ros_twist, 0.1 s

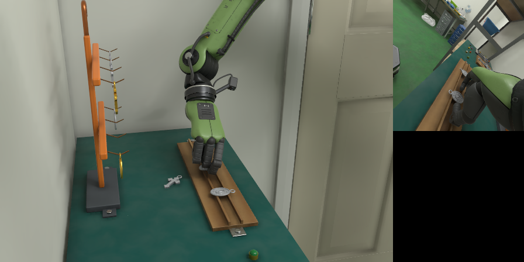R 262 -595 14, 10 -9 -99, 79 61 2, 21, tips 17 22 107, 17 72 108, 6 43 74, -10 40 66. Camera 980 -296 438, -84 -37 -40, -41 91 0

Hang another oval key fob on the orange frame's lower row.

twist: {linear: {x: -0.002, y: -0.005, z: -0.011}, angular: {x: -0.04, y: 0.00, z: -0.03}}
gripper: {position: 0.021}
thumb: {thumb_x: 0.000, thumb_y: 0.000, thumb_z: 0.000}
index: {index_x: 0.000, index_y: 0.000, index_z: 0.000}
middle: {middle_x: 0.000, middle_y: 0.000, middle_z: 0.000}
ring: {ring_x: 0.000, ring_y: 0.000, ring_z: 0.000}
